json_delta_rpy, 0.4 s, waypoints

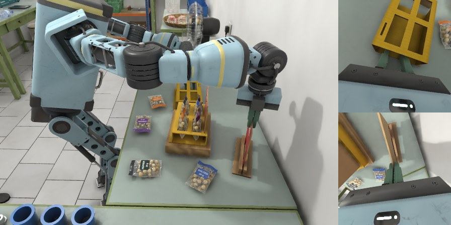R 463 -668 170, 3 -2 -100, 75 -66 3, 2. L 514 -170 18, -22 -68 -70, -95 31 0, 30. Base. Camera 28 -1054 605, 31 74 -60, 92 -39 -1

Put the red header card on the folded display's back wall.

{"right": {"position": {"x": 28.6, "y": 42.2, "z": 30.0}, "rotation": {"roll": -0.1, "pitch": -0.2, "yaw": 0.3}, "grip": 0.00}, "left": {"position": {"x": 0.0, "y": 0.0, "z": -10.0}, "rotation": {"roll": 1.0, "pitch": 0.0, "yaw": 0.3}}, "base": {"forward": -0.2, "left": 0.1, "turn_left": 0.0}}
